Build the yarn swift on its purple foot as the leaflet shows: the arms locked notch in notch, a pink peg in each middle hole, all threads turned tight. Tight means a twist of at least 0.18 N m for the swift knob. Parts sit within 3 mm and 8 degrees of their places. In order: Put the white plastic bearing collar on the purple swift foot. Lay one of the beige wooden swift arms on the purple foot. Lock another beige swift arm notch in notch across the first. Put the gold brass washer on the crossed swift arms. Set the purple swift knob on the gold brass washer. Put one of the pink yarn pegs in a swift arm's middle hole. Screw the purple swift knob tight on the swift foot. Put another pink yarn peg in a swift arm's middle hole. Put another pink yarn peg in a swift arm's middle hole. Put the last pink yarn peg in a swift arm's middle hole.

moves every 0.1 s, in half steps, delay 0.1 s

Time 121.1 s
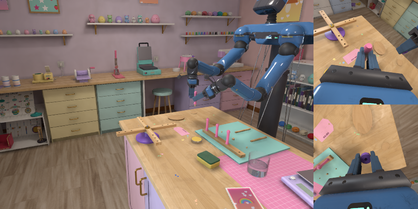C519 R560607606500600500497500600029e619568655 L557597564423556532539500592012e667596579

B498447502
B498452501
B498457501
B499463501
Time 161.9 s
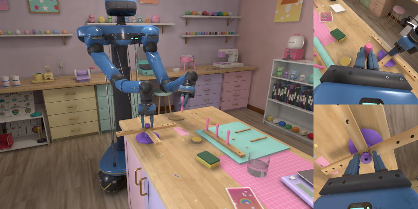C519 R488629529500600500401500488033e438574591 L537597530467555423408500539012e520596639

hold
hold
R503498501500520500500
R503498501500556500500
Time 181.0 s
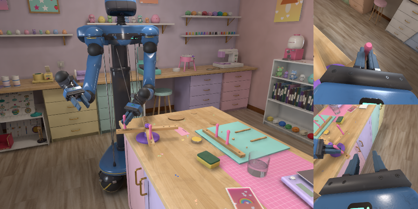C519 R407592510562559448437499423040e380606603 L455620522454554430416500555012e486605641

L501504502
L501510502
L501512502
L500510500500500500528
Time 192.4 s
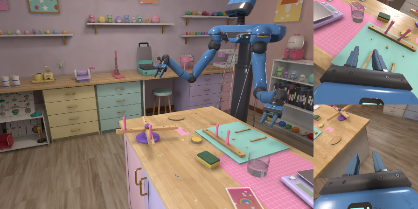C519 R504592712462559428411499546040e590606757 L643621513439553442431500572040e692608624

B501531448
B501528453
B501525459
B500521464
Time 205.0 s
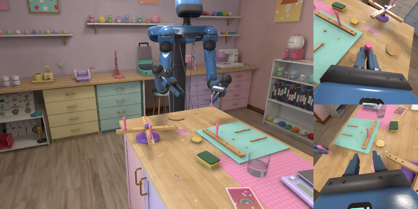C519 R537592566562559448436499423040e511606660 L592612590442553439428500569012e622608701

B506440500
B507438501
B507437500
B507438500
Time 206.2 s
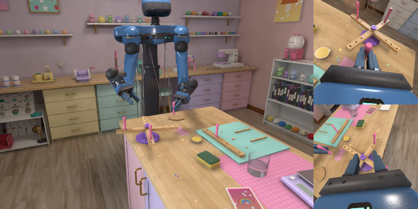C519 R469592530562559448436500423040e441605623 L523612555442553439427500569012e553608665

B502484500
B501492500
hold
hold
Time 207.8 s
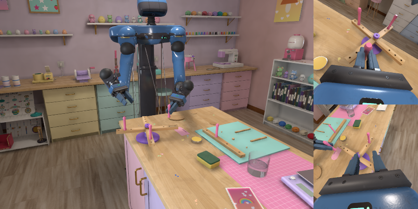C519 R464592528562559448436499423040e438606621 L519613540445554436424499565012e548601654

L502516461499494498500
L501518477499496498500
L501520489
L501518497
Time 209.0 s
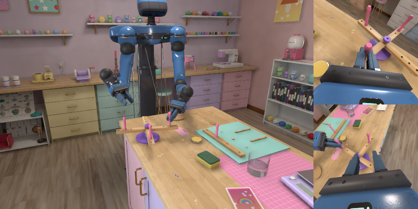C519 R464592528562559448436499423040e438606621 L519620532447554434422500562012e548598650

L501512502
L501512502502500499528
hold
hold
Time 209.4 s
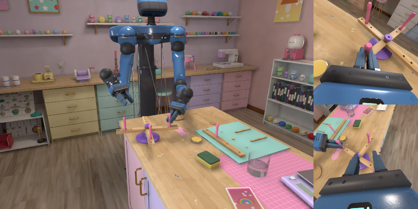C519 R464592528562559448436499423040e438606621 L519622532447554434422500562012e548598651

L501500502500500500500
hold
hold
L503498501
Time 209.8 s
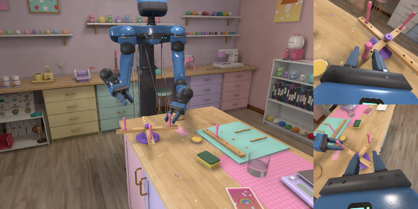C519 R464592528562559448436499423040e438606621 L519623533447554434422500562040e548599651

L512494511
L526492521500498500500
L545490534500496500500
L566488539500492500500
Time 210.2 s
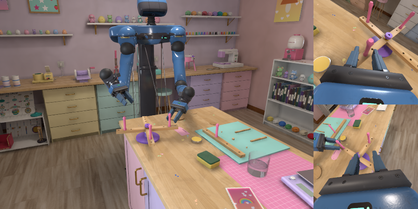C519 R464592528562559448436499423040e438606621 L523621536448554434421500561040e549600653

L581492534500486500500
L592496524500480500500
L599502512500478500500
L599508501500476500500
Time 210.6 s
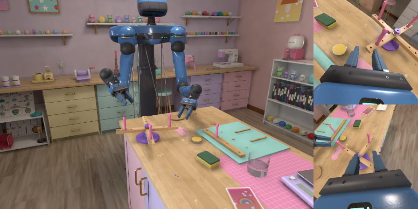C519 R464592528562559448436499423040e438606621 L545620542458554427413500549040e555606662

L601512492500476500500
L601516486498476501500
L600516477498474501500
L596518472500474500500
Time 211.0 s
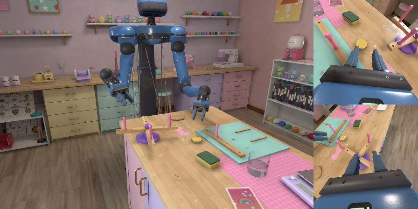C519 R464592528562559448436499423040e438606621 L568624538472553420405499532040e561605661

L589518470499476498500
L581518471499478498500
L562516477500484500500
L541510484500488500500
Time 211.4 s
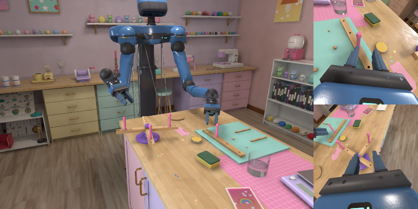C519 R464592528562559448436499423040e438606621 L584627532484553417402500518040e565601657

L518504492
L506500498
hold
hold
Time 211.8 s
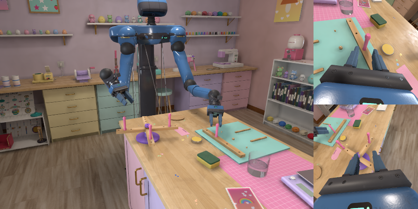C519 R464592528562559448436499423040e438606621 L588628531488553416401500514040e567599655

L497504491
L496508480499500498500
L496512470
L496516461
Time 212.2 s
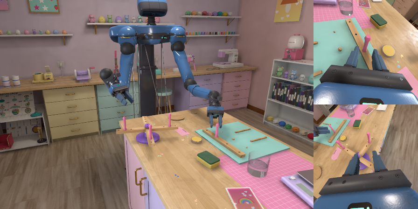C519 R464592528562559448436499423040e438606621 L587630527488553416401500514040e567596651

L496514463
L497512472
L497508480
L498504488
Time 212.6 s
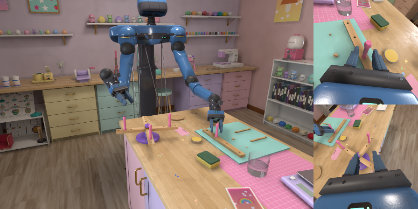C519 R464592528562559448436499423040e438606621 L586633520488553416401500514040e568588644

hold
hold
L500498500502500499460
hold
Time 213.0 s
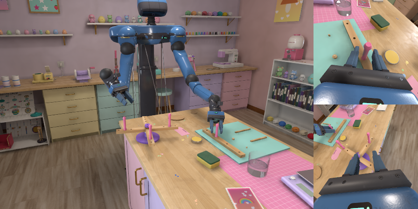C519 R464592528562559448436499423040e438606621 L586633519488554416401501514040e569586643

hold
hold
hold
hold
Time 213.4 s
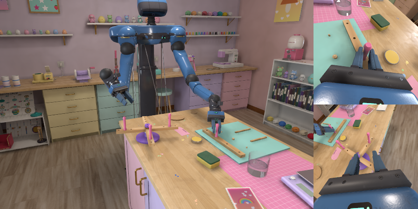C519 R464592528562559448436499423040e438606621 L586633519488554417401501514013e569586643

hold
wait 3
L500492500
L500482500
L501472502
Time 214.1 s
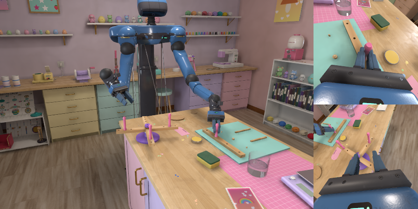C519 R464592528562559448436499423040e438606621 L586632519488554416401501514012e568587643

L499466503
L491462505
L482462508498504501500
L463468514500510500500
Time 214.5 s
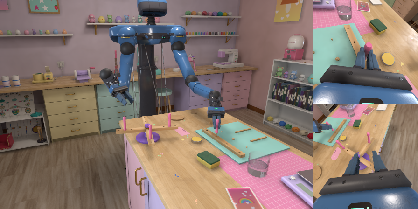C519 R464592528562559448436499423040e438606621 L585624520488554416401501515012e567590645

L442474523500516500500
L424478532500522500500
L410482538500526500500
L404484540500528500500
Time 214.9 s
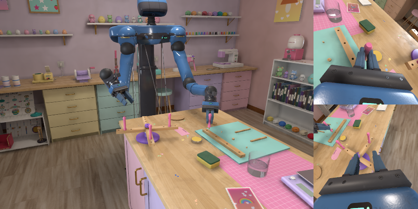C519 R464592528562559448436499423040e438606621 L571619526477554419404501528012e562597651

L402486541498530501500
L400490542499532503500
L401492544501532502500
L403490543500530500500
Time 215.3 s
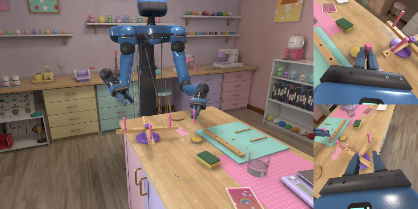C519 R464592528562559448436499423040e438606621 L552616535462553425411501546012e558601655

L403490543500530500500
L401492544501532502500
L401492544501532502500
L403492543500530500500
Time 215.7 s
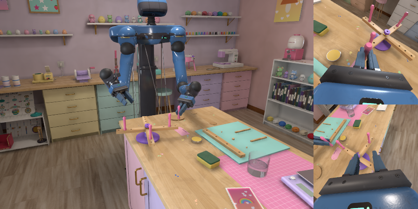C519 R464592528562559448436499423040e438606621 L528614546443553437426501567012e552605659

L405492544500530500500
L411492542501528502500
L418494538501522502500
L436496530500516500500
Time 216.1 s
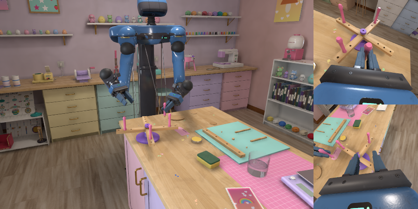C519 R464592528562559448436499423040e438606621 L508613556431553451442500581012e546606661

L458498520500510500500
L480498509
L494498502501502502500
hold
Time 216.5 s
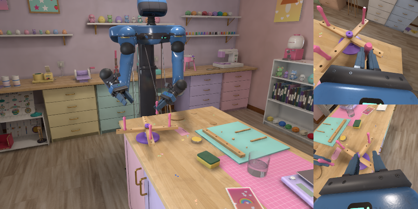C519 R464592528562559448436499423040e438606621 L500613560429553455447501585012e544607662

hold
L487500500
L471500501
L454502501499500498500
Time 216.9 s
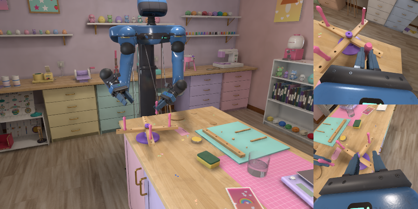C519 R464592528562559448436499423040e438606621 L498612560428553455447500585012e543607662

L443502500
L441506501502500499500
L448512501502500499500
L462518500
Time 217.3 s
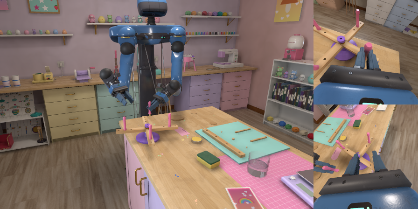C519 R464592528562559448436499423040e438606621 L487613560428554456447500585012e539606661

L479520501
L492520501
L498518501
L501514502
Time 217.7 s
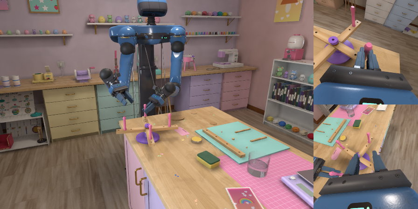C519 R464592528562559448436499423040e438606621 L481618560428554456447500585012e537606662

L500510500
hold
hold
hold
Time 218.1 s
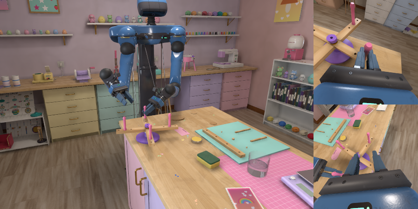C519 R464592528562559448436499423040e438606621 L481620560428554456447500585012e537607662

hold
hold
L501498502
L503498503
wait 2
L501504502
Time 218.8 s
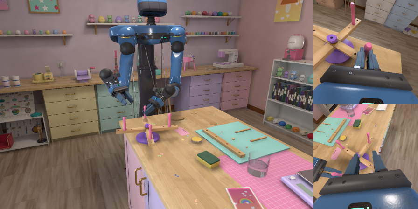C519 R464592528562559448436499423040e438606621 L481620560428554456447500585012e537607663

L501510502
L503512501
L503510501502500499540
L503508501502500499540
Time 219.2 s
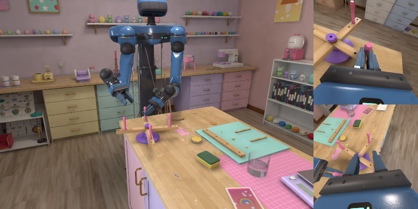C519 R464592528562559448436499423040e438605621 L481622560428554456447500585012e537607663

L503504501501500497540
L503500503501500497540
L501500502500500500540
L500500500500500500529
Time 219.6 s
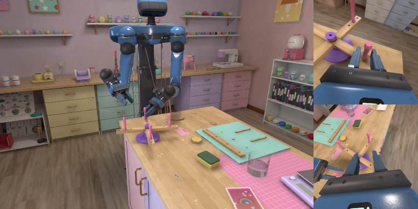C519 R464592528562559448436499423040e438606621 L482623560429554456447500585045e538607663

hold
hold
L501496502
L506484504
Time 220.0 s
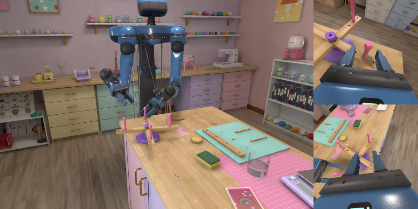C519 R464592528562559448436499423040e438606621 L482622560429554456447500585060e538607663

L513470508
L522452516
L530438522
L538428525
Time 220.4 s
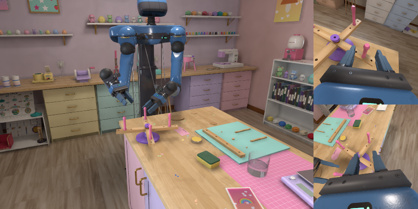C519 R464592528562559448436499423040e438606621 L486612563429554456447500585060e539608664

L541426529
L541430529
L538436525
L532450519
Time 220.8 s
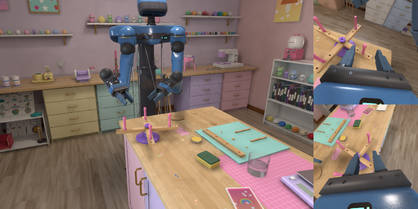C519 R464592528562559448436499423040e438606621 L496597569429554456447500585060e543607663

L521466512
L511482507
hold
hold
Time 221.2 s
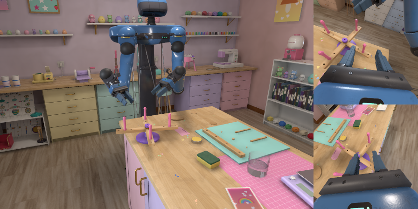C519 R464592528562559448436499423040e438606621 L499592571429554456447500585060e544607662

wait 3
L498500501
hold
hold
L500500500
hold
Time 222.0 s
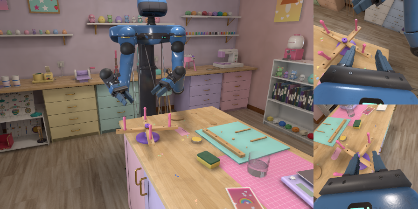C519 R464592528562559448436499423040e438606621 L498592571429554456447500585060e544607662

hold
hold
hold
hold
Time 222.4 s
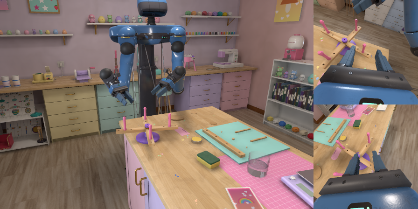C519 R464592528562559448436499423040e438606621 L498593571429554456447500585060e544607662

hold
hold
hold
hold
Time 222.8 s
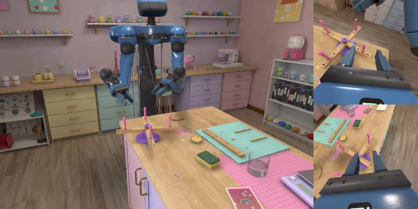C519 R464592528562559448436499423040e438606621 L498593571429554456447500585060e544607662

done
